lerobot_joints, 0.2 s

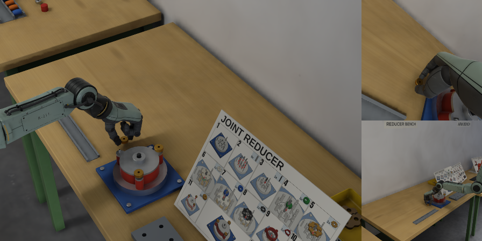R joints -38 6 81 -7 -51 11, 507 334 853, 0 -1 -100, 87 49 -1, 10, tips 19 35 149, 21 75 151, 9 53 78, -14 50 69. Torso joints 825. Base. Camera 616 -888 1975, 4 75 -66, 100 -5 0
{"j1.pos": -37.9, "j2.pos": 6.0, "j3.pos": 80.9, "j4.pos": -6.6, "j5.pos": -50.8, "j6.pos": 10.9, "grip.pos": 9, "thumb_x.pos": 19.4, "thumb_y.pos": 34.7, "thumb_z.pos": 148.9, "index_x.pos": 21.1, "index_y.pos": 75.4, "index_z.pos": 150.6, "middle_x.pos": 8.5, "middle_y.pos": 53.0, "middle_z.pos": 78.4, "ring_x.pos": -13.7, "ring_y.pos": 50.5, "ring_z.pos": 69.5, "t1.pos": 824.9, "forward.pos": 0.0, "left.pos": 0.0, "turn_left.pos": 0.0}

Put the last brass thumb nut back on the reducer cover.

{"j1.pos": -37.9, "j2.pos": 5.8, "j3.pos": 83.3, "j4.pos": -6.4, "j5.pos": -52.9, "j6.pos": 10.6, "grip.pos": 0, "thumb_x.pos": 20.3, "thumb_y.pos": 41.2, "thumb_z.pos": 147.7, "index_x.pos": 21.8, "index_y.pos": 69.6, "index_z.pos": 149.2, "middle_x.pos": 8.5, "middle_y.pos": 52.5, "middle_z.pos": 78.6, "ring_x.pos": -13.7, "ring_y.pos": 50.6, "ring_z.pos": 69.5, "t1.pos": 824.9, "forward.pos": 0.0, "left.pos": 0.0, "turn_left.pos": 0.0}
